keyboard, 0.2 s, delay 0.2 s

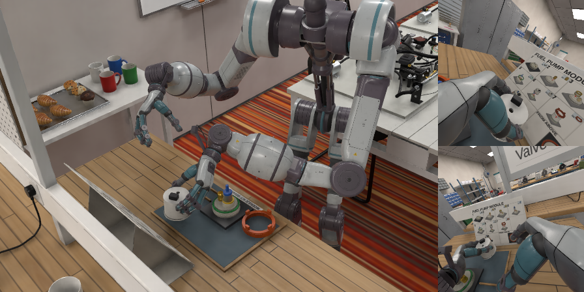R -269 969 1499, 46 65 -61, -80 0 -60, 103, tips 21 -4 153, 30 120 154, 6 119 154. L -211 1061 1255, -79 54 -31, -37 0 93, 78, tips 22 -7 154, 30 -105 155, 6 -105 154. Camera 1175, -4 57 82, 100 7 0

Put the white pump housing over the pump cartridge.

L> d2 r28 e12 x15
